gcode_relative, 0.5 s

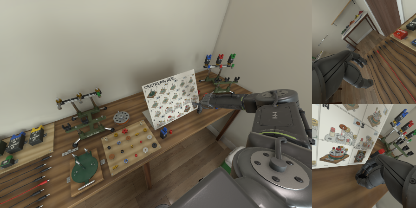R 464 -606 869, 0 0 -100, 68 -73 0, 14, tips 13 25 104, 20 52 105, 5 50 105, -8 35 48, -18 34 43. L 469 684 1044, -1 0 -100, 8 -100 0, 44, tips 12 -11 105, 20 -67 105, 6 -68 105, -8 -34 55, -18 -33 50. Base. Head -30 43. Camera 125 -42 1476, 63 -37 -68, -51 -86 0

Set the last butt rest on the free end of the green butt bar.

T1 G91 G1 X-9.7 Y130.7 Z47.9 A0.1 B0.2 C9.5 S0.2
T2 G91 G1 X-0.2 Y0.3 Z-0.1 A0.0 B0.0 C0.0 S44.4
